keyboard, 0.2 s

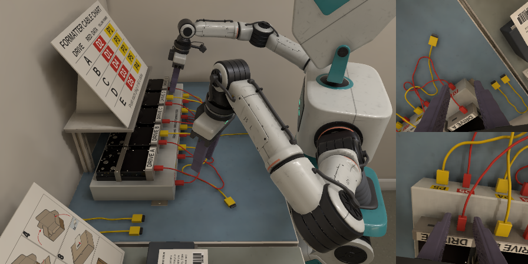R -118 620 1168, -26 96 0, -1 0 -100, 39. L 4 511 569, -22 97 14, -53 0 -85, 44. Base. Camera 722, -1 60 80, 100 1 0

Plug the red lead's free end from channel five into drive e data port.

R> z5
